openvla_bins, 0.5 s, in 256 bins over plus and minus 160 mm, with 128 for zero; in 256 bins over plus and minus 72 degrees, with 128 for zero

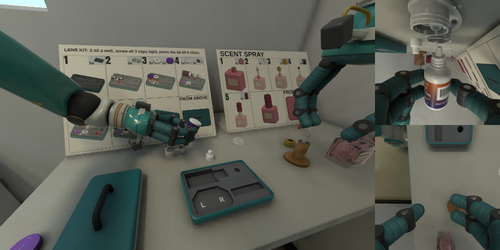R 228 -2 200, 0 90 43, -30 -41 86, 32, tips 0 -25 145, 12 24 147, -12 24 147. L 3 12 320, 96 20 22, -11 -43 89, 26, tips 0 21 145, 12 -21 146, -12 -21 146. Base. Head -14 26. Camera 216, 0 -90 -44

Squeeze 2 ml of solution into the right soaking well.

128 128 128 128 128 128 65 128 128 128 128 128 128 128 128 128 128 128 128 128 128 128 23 128 128 128 128 128 128 128 128 128 128 128 128 128 128
